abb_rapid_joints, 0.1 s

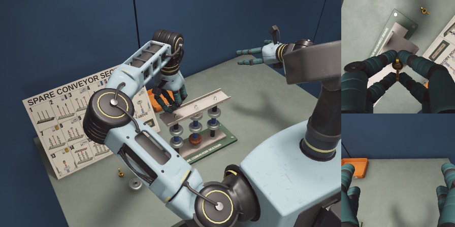R joints 40 66 -30 125 38 -61 136, 584 -271 284, 90 8 -44, 9 -100 -1, 112, tips 19 -66 131, 19 66 131, -19 66 131, -19 -66 131. L joints 121 31 -109 90 -64 88 91, 488 117 265, 0 0 -100, 80 59 0, 0, tips 18 6 131, 19 -8 131, -19 -8 131, -19 7 131. Torso joints 724. Base. Camera -214 439 941, 67 -30 -68, -44 -90 -4
T_ROB_R: MoveAbsJ [39.7,65.9,-30.2,125.0,37.7,-61.4,136.3], vmax, fine, tool0;
T_ROB_R: g_MoveTo 111.7;
T_ROB_R: Set_thumb [18.6,-66.0,131.1];
T_ROB_R: Set_index [18.6,65.9,131.1];
T_ROB_R: Set_middle [-18.6,65.9,131.1];
T_ROB_R: Set_ring [-18.6,-65.9,131.1];
T_ROB_L: MoveAbsJ [121.0,30.7,-108.7,90.1,-63.8,88.3,91.2], vmax, fine, tool0;
T_ROB_L: g_MoveTo 0.0;
T_ROB_L: Set_thumb [18.4,6.5,130.9];
T_ROB_L: Set_index [18.6,-8.3,130.6];
T_ROB_L: Set_middle [-18.6,-7.9,130.9];
T_ROB_L: Set_ring [-18.6,6.9,130.7];
Set_torso [724.1];
Set_base [0.0,0.0,0.0];

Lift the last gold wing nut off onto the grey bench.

T_ROB_R: MoveAbsJ [39.7,65.8,-30.3,125.0,37.6,-61.5,136.4], vmax, fine, tool0;
T_ROB_R: Set_thumb [18.6,-65.8,131.2];
T_ROB_R: Set_index [18.6,65.7,131.2];
T_ROB_R: Set_middle [-18.6,65.7,131.2];
T_ROB_R: Set_ring [-18.6,-65.7,131.2];
T_ROB_L: MoveAbsJ [121.8,38.8,-109.7,92.5,-65.7,90.3,72.4], vmax, fine, tool0;
T_ROB_L: Set_thumb [18.4,-4.9,125.3];
T_ROB_L: Set_index [18.6,6.3,122.8];
T_ROB_L: Set_middle [-18.6,9.0,122.1];
T_ROB_L: Set_ring [-18.6,-7.9,123.0];
Set_base [-0.1,-0.1,0.0];
